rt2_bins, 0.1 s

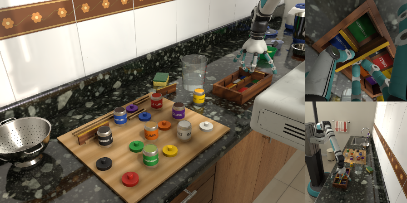R 509 -497 929, 3 3 -100, -1 100 3, 22, tips 0 -19 146, 102 -33 138, 11 15 146, -11 15 146, -101 -33 139. Base. Camera -30 664 1463, 63 -60 -50, -70 -71 -3

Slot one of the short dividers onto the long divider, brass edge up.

0 127 129 129 129 129 128 220 128 128 128 129 127 127 128 128 128 128 128 128 126 127 126 128 128 128
